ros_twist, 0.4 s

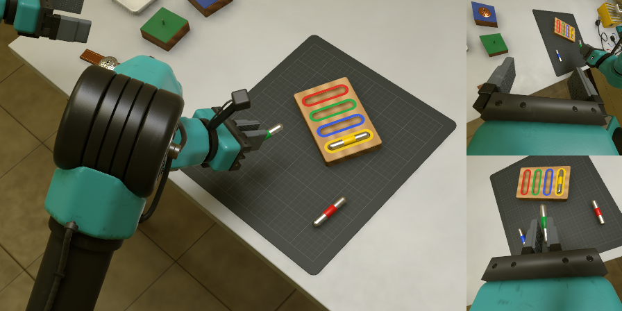R 655 -163 113, 73 -36 -59, -44 -90 0, 12. L 664 171 229, 55 -68 -49, -63 -72 30, 94. Camera 93 -610 1166, 41 36 -84, 52 -84 -11

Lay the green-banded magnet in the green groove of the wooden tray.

right_twist: {linear: {x: 0.208, y: -0.044, z: -0.017}, angular: {x: 0.00, y: 0.02, z: -0.43}}
right_gripper: {position: 0.000}
left_twist: {linear: {x: 0.000, y: 0.000, z: 0.000}, angular: {x: 0.00, y: 0.00, z: 0.00}}
left_gripper: {position: 0.094}
